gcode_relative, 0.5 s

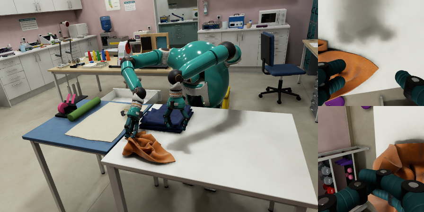R 745 -132 905, 73 6 -68, -68 -3 -74, 0, tips 0 -1 143, 12 -6 141, -12 9 145. L 649 91 947, 16 1 -99, 14 99 4, 60, tips 0 38 146, 12 -38 147, -12 -40 147. Base. Camera 1477 475 1476, -79 -45 -41, -45 89 -10

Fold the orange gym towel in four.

T2 G91 G1 X26.3 Y-10.7 Z-37.2 A0.0 B1.4 C-1.6 S48.5
T2 M100 (thumb) 0.0 -7.8 -1.0
T2 M100 (index) 0.0 5.3 -0.4
T2 M100 (middle) 0.0 5.3 -0.5
